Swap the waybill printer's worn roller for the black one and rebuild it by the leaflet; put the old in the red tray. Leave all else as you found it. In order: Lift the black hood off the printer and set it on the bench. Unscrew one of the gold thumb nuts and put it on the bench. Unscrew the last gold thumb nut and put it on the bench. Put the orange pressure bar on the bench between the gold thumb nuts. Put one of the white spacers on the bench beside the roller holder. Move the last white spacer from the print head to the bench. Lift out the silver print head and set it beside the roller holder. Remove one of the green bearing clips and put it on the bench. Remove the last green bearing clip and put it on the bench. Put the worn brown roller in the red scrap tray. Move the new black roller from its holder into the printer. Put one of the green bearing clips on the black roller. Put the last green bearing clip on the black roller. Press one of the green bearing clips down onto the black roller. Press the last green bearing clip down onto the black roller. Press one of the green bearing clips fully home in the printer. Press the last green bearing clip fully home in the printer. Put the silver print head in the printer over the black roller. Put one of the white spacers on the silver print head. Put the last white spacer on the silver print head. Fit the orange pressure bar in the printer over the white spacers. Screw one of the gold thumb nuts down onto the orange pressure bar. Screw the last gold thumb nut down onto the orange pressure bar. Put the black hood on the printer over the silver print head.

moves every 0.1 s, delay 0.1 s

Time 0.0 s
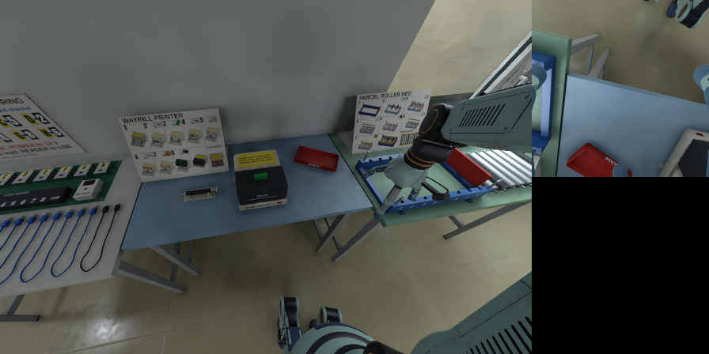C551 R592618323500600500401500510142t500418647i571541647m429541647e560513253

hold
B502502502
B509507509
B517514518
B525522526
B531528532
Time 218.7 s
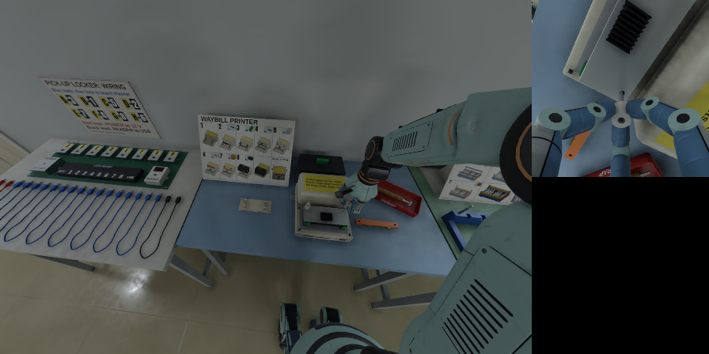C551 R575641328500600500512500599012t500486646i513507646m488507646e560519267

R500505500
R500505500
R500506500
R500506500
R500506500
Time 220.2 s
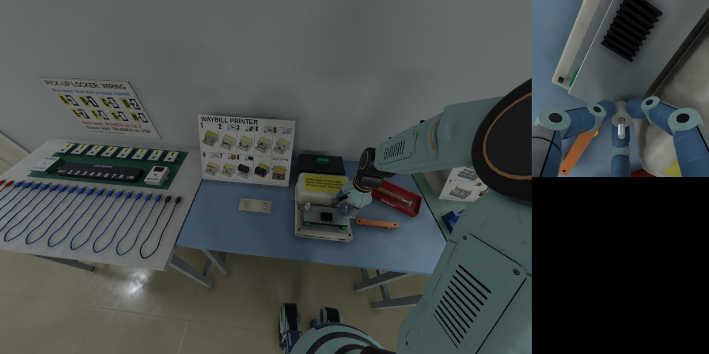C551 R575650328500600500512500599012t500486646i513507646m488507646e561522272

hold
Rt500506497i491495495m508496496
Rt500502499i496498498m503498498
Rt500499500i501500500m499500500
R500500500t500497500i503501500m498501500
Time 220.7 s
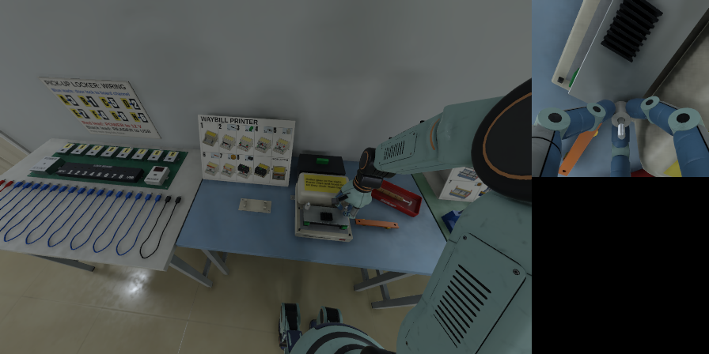C551 R575650328500600500512500599014t500485646i514507646m487507646e561522272

Rt500496500i504502500m496502500
Rt500485500i513508500m487508500
Rt500475500i521513500m478513500
Rt500471500i525515500m474515500
Rm481511500
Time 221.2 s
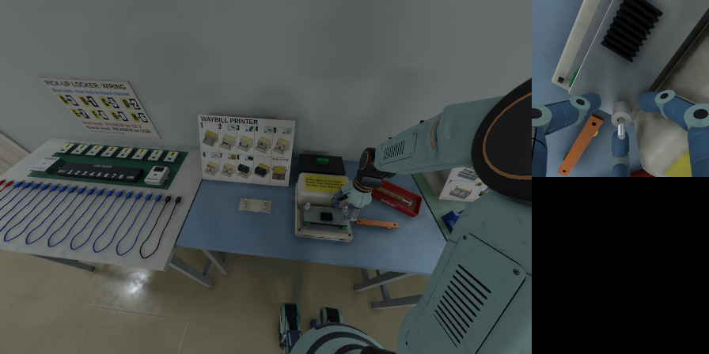C551 R574650328500600500512500599059t500461646i532517646m468519646e561522272

Ri513510500m489506500
Rt500496500i510509499
Ri509509499
Ri508509499
R499498503i506510499
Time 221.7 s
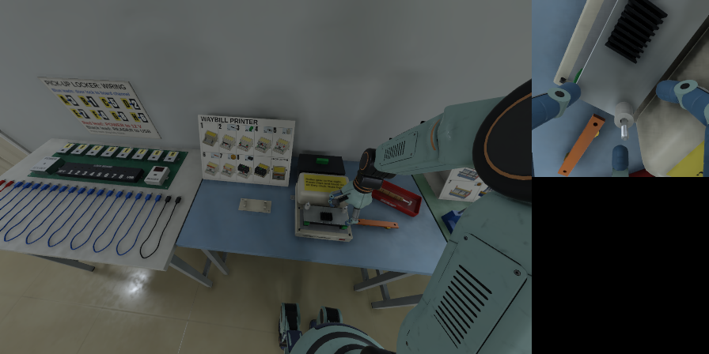C551 R575650328500600500511500599083t500450646i544521646m457525646e561522272

R499497503i505510500
R500493503i504510500
R500487503i504511500
R500480503i502510499
R501475503
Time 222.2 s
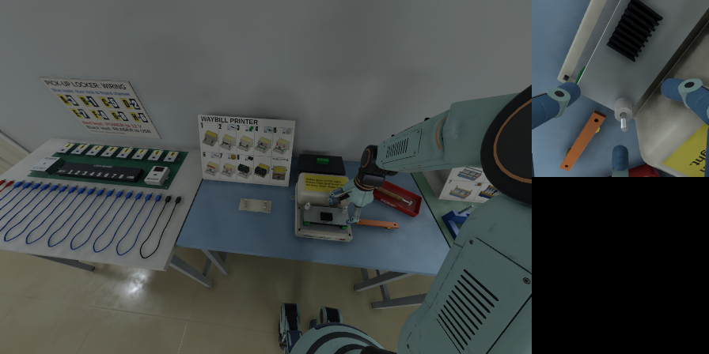C551 R574645328500600500511500599086t500450646i547526647m457525646e560520269

R507476500i500507499
R516479498i499505500
R529492495i497498500
R540508492i497493501
R545521490
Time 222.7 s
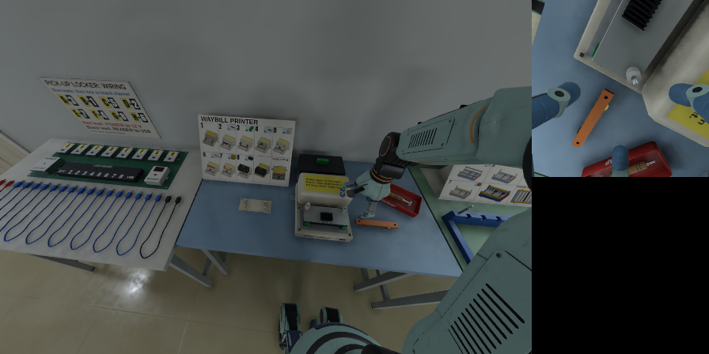C551 R586639326500600500512500599087t500450646i545530646m457525646e563518265

R543527491
R537533492i499498500
R530537493
R518532496
R508524499
